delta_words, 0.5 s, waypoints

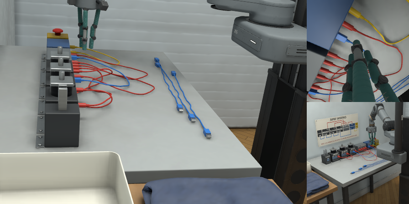R -204 402 1497, -1 100 0, 7 0 100, 25. Base. Camera 495, 4 37 93, 99 -10 0

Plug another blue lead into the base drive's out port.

R right 135 up 6 away 63 cw 35 B500500500
